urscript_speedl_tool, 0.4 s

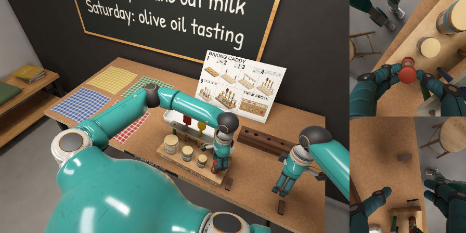R 366 660 334, -1 100 0, -56 -1 -83, 60, tips 0 -39 145, 12 38 146, -12 38 146. L 171 728 454, -1 100 -1, -14 1 99, 25, tips 0 23 145, 12 -18 146, -12 -20 146. Base. Camera 828, 0 71 70, 100 0 0

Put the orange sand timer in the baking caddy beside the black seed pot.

speedl(in_tool([0.000, 0.000, 0.000, 0.00, 0.00, 0.00]), a=5) # right
rq_move(132) # right
set_thumb([0.000, 0.000, 0.000]) # right
set_index([0.000, 0.000, 0.000]) # right
set_middle([0.000, 0.000, 0.000]) # right
speedl(in_tool([0.000, 0.000, 0.027, 0.00, 0.00, 0.00]), a=5) # left
rq_move(235) # left
set_thumb([0.000, 0.000, 0.000]) # left
set_index([0.000, 0.000, 0.000]) # left
set_middle([0.000, 0.000, 0.000]) # left
set_base([0.000, 0.000, 0.000])
